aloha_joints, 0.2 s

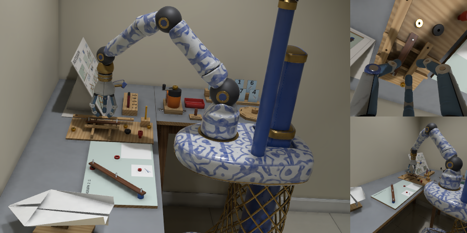R joints 17 39 -10 94 9 48 -120, 515 -209 85, -1 0 -100, 3 100 0, 38, tips 0 -27 147, 23 14 147, -23 14 146. Torso joints 532. Base. Camera 420 1538 862, -11 -91 -40, -99 7 10
[0.305, 0.689, -0.176, 1.638, 0.151, 0.835, -2.088, 0.27, 0.000, -0.027, 0.147, 0.023, 0.014, 0.147, -0.023, 0.014, 0.146, 0.532, 0.000, 0.000, 0.000]

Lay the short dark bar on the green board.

[0.332, 0.706, -0.168, 1.618, 0.149, 0.827, -2.122, 0.27, 0.000, -0.028, 0.146, 0.023, 0.014, 0.147, -0.023, 0.014, 0.146, 0.532, 0.000, 0.000, 0.000]
